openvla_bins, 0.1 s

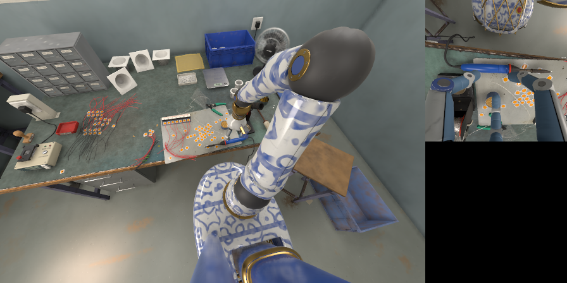R 105 -40 742, -5 49 87, -98 -19 6, 55, tips 0 -40 146, 29 16 146, -29 17 147. Base. Camera 1481, 0 -49 -87

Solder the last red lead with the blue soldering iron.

129 133 135 128 128 129 82 128 128 128 129 129 129 126 130 129 128 128 128
